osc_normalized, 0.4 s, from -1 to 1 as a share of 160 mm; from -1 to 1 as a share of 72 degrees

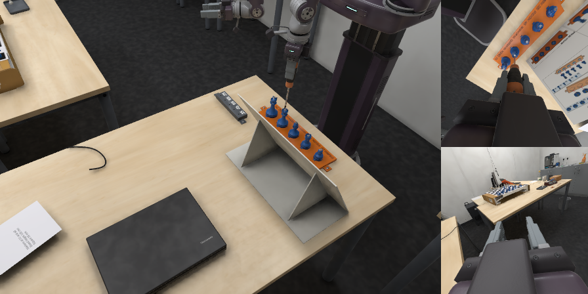R 417 -456 254, 79 -60 -9, -61 -80 0, 50. L 386 79 256, 0 1 -100, 85 53 0, 30. Base. Camera 1100 761 942, -36 -56 -75, -85 53 0

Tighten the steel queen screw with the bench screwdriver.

[0.000, 0.000, 0.000, 0.000, 0.000, 0.000, -0.06, 0.000, 0.001, -0.065, -0.002, 0.002, -0.011, 0.40, 0.000, 0.000, 0.000]
